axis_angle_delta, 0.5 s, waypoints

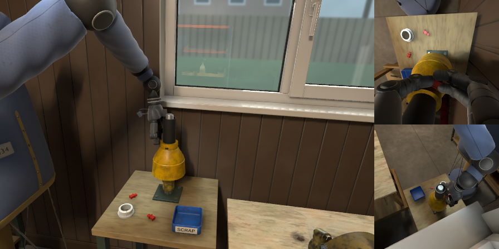R 600 269 941, 17 -13 -98, 15 98 -11, 2, tips 0 -16 157, 15 2 155, -15 13 160. Base. Camera 768 -661 1340, -5 95 -31, 100 7 4

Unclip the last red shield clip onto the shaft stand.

position: -0.9 0.7 -0.1; rotation: 0.53 0.83 0.18 0.1; gripper: 0.0; thumb: 0.0 1.4 -0.7; index: 0.0 -0.5 -0.1; middle: 0.0 -1.7 -0.8
base: 0.0 0.0 0.0
